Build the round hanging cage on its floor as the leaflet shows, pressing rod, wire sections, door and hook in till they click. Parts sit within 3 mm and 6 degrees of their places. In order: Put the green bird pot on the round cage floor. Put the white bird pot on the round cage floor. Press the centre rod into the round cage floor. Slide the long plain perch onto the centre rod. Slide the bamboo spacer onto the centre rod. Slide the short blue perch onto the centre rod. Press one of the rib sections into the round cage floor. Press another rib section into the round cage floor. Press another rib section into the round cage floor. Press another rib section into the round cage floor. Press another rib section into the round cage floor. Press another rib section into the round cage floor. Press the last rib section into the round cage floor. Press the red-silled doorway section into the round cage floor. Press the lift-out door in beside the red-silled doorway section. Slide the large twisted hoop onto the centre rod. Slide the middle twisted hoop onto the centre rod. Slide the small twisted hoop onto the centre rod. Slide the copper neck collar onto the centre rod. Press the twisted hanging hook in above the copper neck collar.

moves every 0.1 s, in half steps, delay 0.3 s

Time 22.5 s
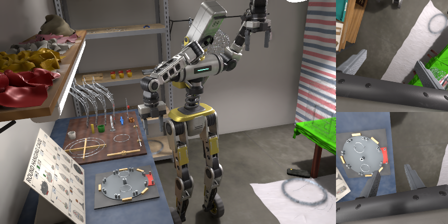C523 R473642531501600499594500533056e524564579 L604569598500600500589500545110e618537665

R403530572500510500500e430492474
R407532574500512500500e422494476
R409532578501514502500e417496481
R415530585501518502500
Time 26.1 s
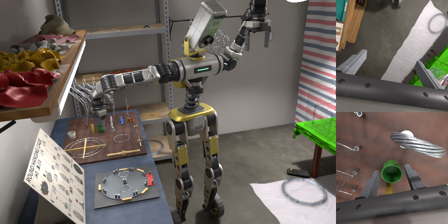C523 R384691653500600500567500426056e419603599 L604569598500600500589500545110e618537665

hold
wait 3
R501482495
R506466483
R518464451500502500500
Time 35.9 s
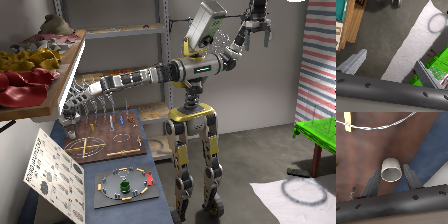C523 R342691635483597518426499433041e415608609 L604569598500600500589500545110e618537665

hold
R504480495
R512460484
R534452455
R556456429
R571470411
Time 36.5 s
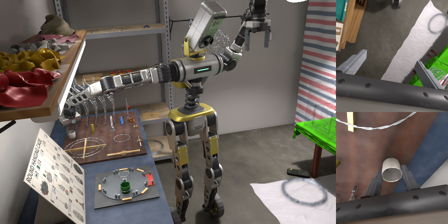C523 R343688635483597518426499433041e416608608 L604569598500600500589500545110e618537665

R582486407
R586496405
R586500405e576472427
R586502405
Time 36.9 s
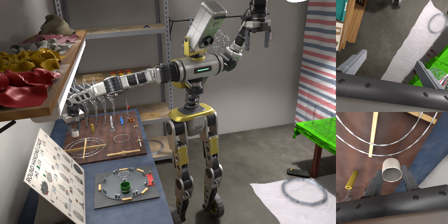C523 R355680619483597517426499433041e426602588 L604569598500600500589500545110e618537665

R586502405
R586500405
R586500405
R586500405e589490465
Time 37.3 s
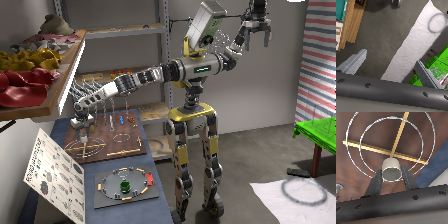C523 R374680598483597517426499433041e443596570 L604569598500600500589500545110e618537665

R586502405e586490474
R586500405
R584500406
R586500405
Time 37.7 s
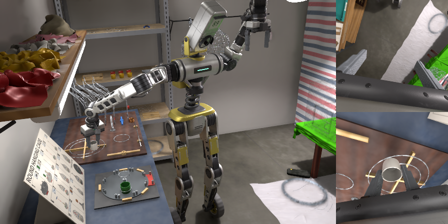C523 R393680577483597518426499433041e464594560 L604569598500600500589500545110e618537665

R586500405e571504496
R586500405
R583500404
R583504404e548518503
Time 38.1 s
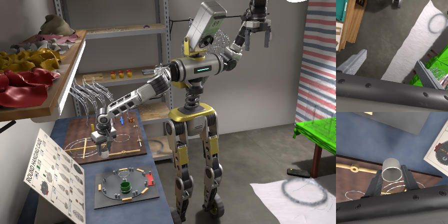C523 R412680556483597518426499433041e483595556 L604569598500600500589500545110e618537665

R579508409e537518504
R557522435e516524500
R532532463e504526500
R513524486499500498500
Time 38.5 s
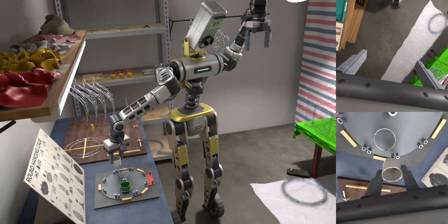C523 R430680535483597518426499433041e497598557 L604569598500600500589500545110e618537665

R502508496
hold
hold
R501502502497500499500
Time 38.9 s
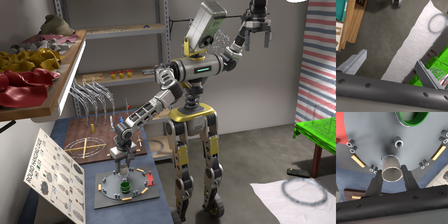C523 R436685528483597518426500433041e499603557 L604569598500600500589500545110e618537665

R501504502
R501510502498500501500
R498518501
R498522501
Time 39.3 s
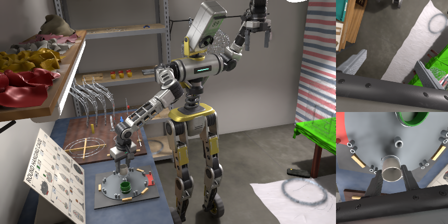C523 R437685528484597517426499433041e499602557 L604569598500600500589500545110e618537665

R500522500
R500514500
R500506500
hold
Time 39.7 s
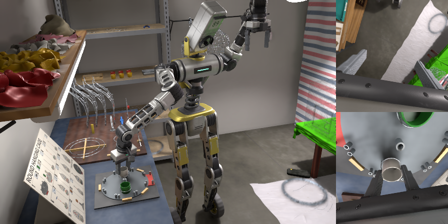C523 R436689528484597516426499433041e499604557 L604569598500600500589500545110e618537665

hold
R500500500500500500513
hold
hold
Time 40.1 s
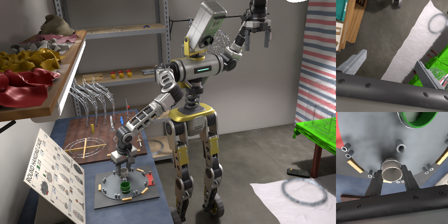C523 R437691528484597516426499433041e499606557 L604569598500600500589500545110e618537665

hold
R500496500
R503478498
R507460505500500500474
R508458534499502498500
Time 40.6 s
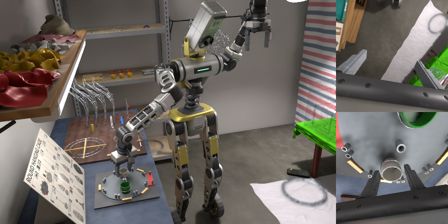C523 R437691528484597516426499433054e499606557 L604569598500600500589500545110e618537665

R509466571497504495500e525446507
R508482599491508489500e514434508
R509498612484512484500e491428508
R508506618478514482500
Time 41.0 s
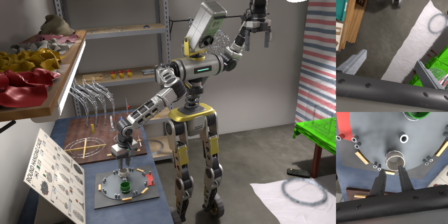C523 R438683533485598516425499433028e502601558 L604569598500600500589500545110e618537665

R509506620477516481500
R510506621477516481500
R509506620477514483500
R508506618475514484500
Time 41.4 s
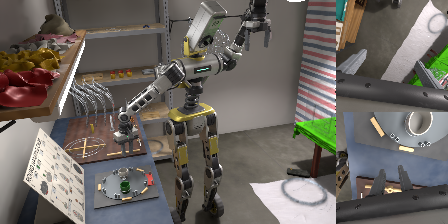C523 R440682557497600503420499441028e500585559 L604569598500600500589500545110e618537665

R508506618475514484500
R507504616473514485500
R506504614471516486500e347564535
R505506605469516486500e340584559
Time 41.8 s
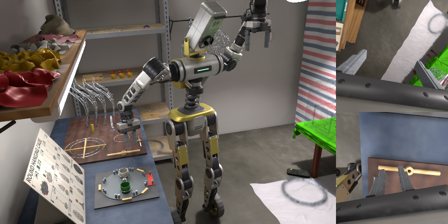C523 R442684583509598484413500451028e480578561 L604569598500600500589500545110e618537665

R504506595466518485500
R503504586464520486500
R502504580460520486500
R503504570464518489500
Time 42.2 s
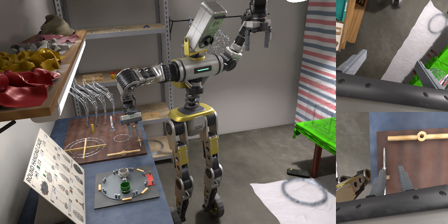C523 R443685607516590460407500462028e447590568 L604569598500600500589500545110e618537665

R502504552473514493500
R502502531484510496500
hold
R501502502499502498500
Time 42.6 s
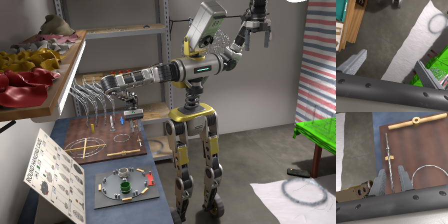C523 R444685623516574435403499476028e420604597 L604569598500600500589500545110e618537665

hold
hold
R505512485
R511526471
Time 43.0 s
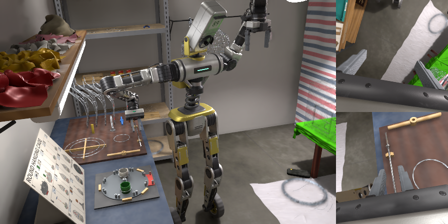C523 R444686626515570431402500479028e417608606 L604569598500600500589500545110e618537665

R512534461
R511534464
R507524475
R503512489
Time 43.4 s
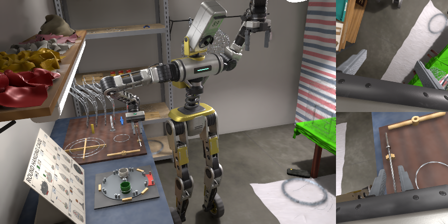C523 R445689621515571431402500479028e417608605 L604569598500600500589500545110e618537665

R500506496
hold
hold
R500500500500500500472
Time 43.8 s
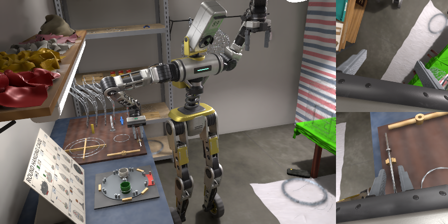C523 R446694617515571431402500479028e417608604 L604569598500600500589500545110e618537665

hold
hold
hold
hold
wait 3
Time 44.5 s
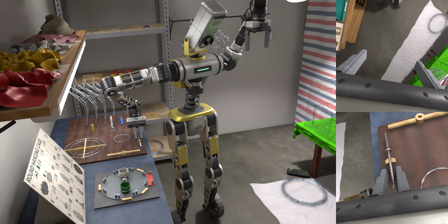C523 R446694617515571431402500479005e417608604 L604569598500600500589500545110e618537665

R501480497
R500462493503494501500
R501460474514476504500
R504466451523460508500
R503470436529448514500
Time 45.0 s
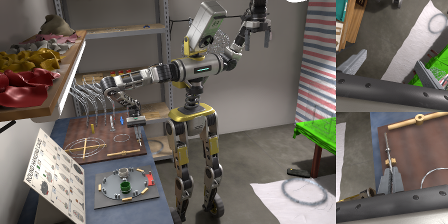C523 R446692616515571431402500479005e418608603 L604569598500600500589500545110e618537665

R500472431531442517500
R498474428529440523500
R497474426527438526500
R493472423523438528500
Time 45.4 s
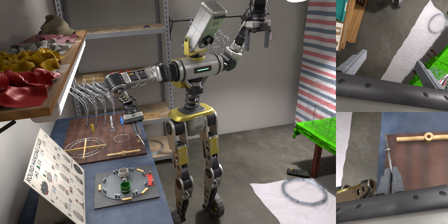C523 R447685607527581448411500454005e433596579 L604569598500600500589500545110e618537665

R490472423520438530500
R491472420517438534500
R491474420514438536500
R490474418509438536500
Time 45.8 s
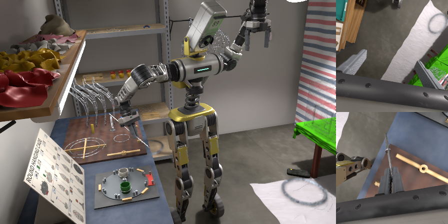C523 R446679591527594480442500419005e470584560 L604569598500600500589500545110e618537665

R488472415505438536500e604504521
R487472413499438538500e590506524
R489472412496438537500e574510524
R489472409490438535500
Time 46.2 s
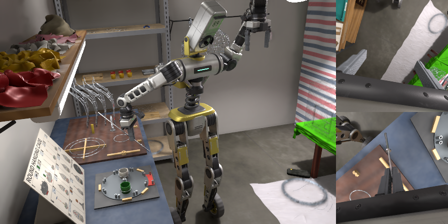C523 R444673574506600499485500401005e501582560 L604569598500600500589500545110e618537665

R490470406486438536500
R490470406482438533500
R492470405479438533500
R495470404475438528500
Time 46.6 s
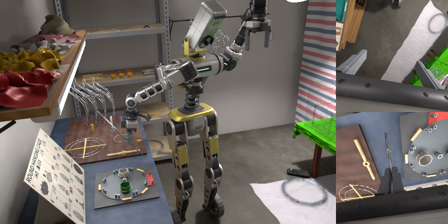C523 R441667555479598493532500405005e518584565 L604569598500600500589500545110e618537665

R497472403473438525500
R500478403469438522500
R500488408467440519500
R500506431475456512500
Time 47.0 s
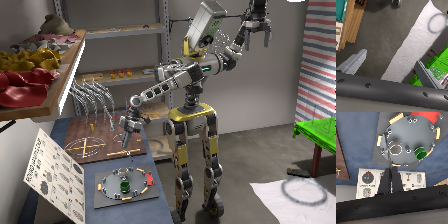C523 R439660534466587465572500430005e524587568 L604569598500600500589500545110e618537665

R500524461485474506500
R500522484494488501500e486522492
Re491504496
Le500498500
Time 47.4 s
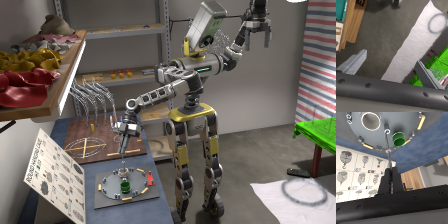C523 R439658515476573436594500465005e520597564 L604569598500600500589500545110e618537665

hold
hold
hold
hold
